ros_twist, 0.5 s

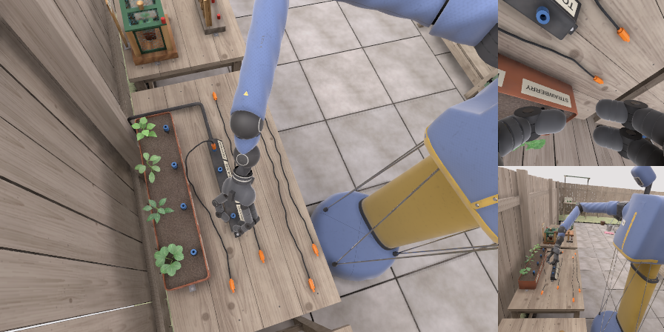R 748 -192 197, 37 50 -78, -55 80 24, 28, tips 0 -27 159, 15 24 160, -15 24 160. Base. Camera 813 -18 1170, -19 -33 -93, -92 39 5

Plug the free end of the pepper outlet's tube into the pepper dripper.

twist: {linear: {x: 0.065, y: 0.153, z: -0.055}, angular: {x: -0.73, y: -0.01, z: 0.99}}
gripper: {position: 0.027}
thumb: {thumb_x: 0.000, thumb_y: 0.000, thumb_z: 0.000}
index: {index_x: 0.000, index_y: 0.000, index_z: 0.000}
middle: {middle_x: 0.000, middle_y: 0.000, middle_z: 0.000}
cmd_vel: {linear: {x: 0.000, y: 0.000}, angular: {z: 0.000}}
